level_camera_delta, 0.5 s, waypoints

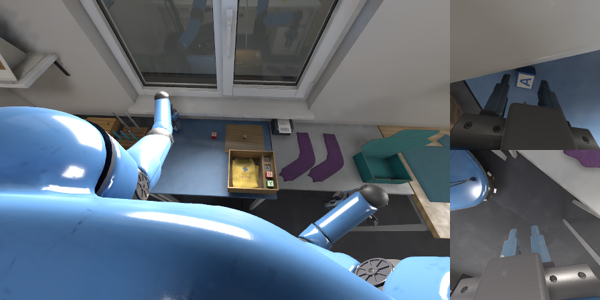R 509 753 110, 0 100 0, 75 0 66, 22. L -329 786 615, 0 100 0, 89 0 -45, 48. Base. Camera 846, 0 88 48, 100 0 0

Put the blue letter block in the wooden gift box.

R500500500 L500527496500502500492 B500500500
